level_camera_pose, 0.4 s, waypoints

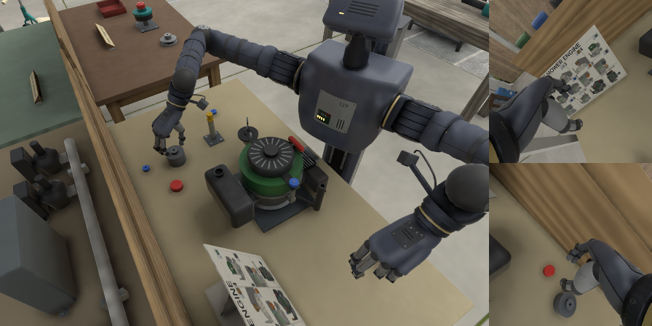R -261 684 656, 0 100 0, -70 0 -71, 42, tips 15 18 124, 23 75 125, 7 76 125, -10 40 66, -21 39 60. L 226 567 223, 0 100 0, 91 0 42, 58, tips 15 -10 125, 24 -83 126, 6 -83 125, -10 -40 66, -22 -39 60. Base. Camera 1639, -3 76 65, 100 4 0
R435671414500600500430500429042t500500500i500500500m500500500r500500500l500500500 L556642306500600500591500542058t500500500i500500500m500500500r500500500l500500500 B500500500

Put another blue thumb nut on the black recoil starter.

R402692428500600500447500415043r500500499l501500499 Lm500499500
